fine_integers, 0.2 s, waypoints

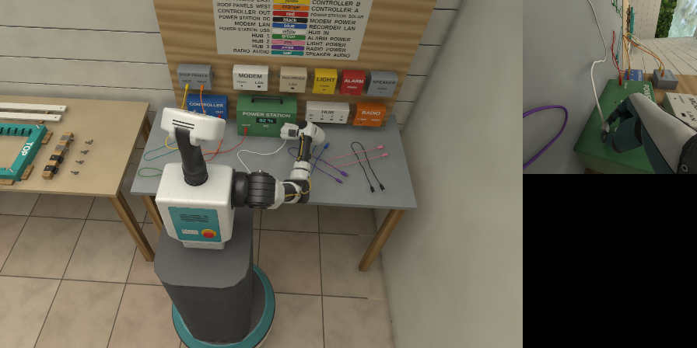R 625 -285 886, 75 9 -66, -7 100 6, 5, tips 15 32 124, 16 60 126, 6 45 63, -10 43 56, -22 42 51. Base. Camera -600 -215 2168, 60 2 -80, 6 -100 1
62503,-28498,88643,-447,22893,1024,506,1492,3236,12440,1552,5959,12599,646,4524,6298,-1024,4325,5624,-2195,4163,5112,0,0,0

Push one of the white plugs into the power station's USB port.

62924,-28588,88742,-616,22957,1059,0,1516,4237,12176,1720,4957,12309,641,4530,6297,-996,4265,5604,-2130,4087,5197,3,-5,1
